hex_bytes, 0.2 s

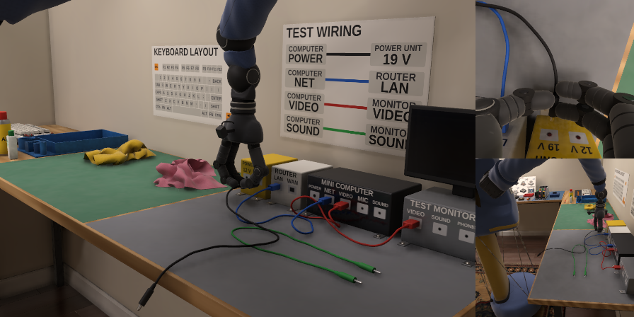R 11 306 1153, -1 100 0, -72 -1 69, 0, tips 0 -12 158, 15 10 160, -15 12 160. Base. Camera 345, 0 20 98, 100 -1 0

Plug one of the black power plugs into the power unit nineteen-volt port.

7D77FD819800800800FFF800800800800800800800800800800800800
